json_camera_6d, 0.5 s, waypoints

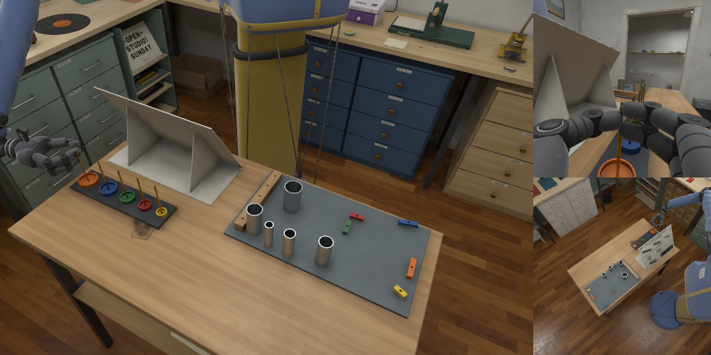R -560 -64 1093, 99 11 -8, -14 69 -71, 0, tips 0 -11 159, 15 8 160, -15 8 160. Base. Camera 853, 3 -72 -70
{"arm": {"position": [-0.560, -0.064, 1.093], "rotation": [0.024, -0.719, -0.694, -0.140, 0.685, -0.715], "gripper": 0.000, "thumb": [0.000, -0.011, 0.159], "index": [0.015, 0.008, 0.160], "middle": [-0.015, 0.008, 0.160]}, "base": [0.000, 0.000, 0.000]}

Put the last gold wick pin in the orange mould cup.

{"arm": {"position": [-0.559, -0.066, 1.093], "rotation": [0.025, -0.719, -0.695, -0.140, 0.686, -0.714], "gripper": 0.000, "thumb": [0.000, 0.003, 0.149], "index": [0.015, -0.004, 0.153], "middle": [-0.015, -0.003, 0.153]}, "base": [0.000, 0.000, 0.000]}
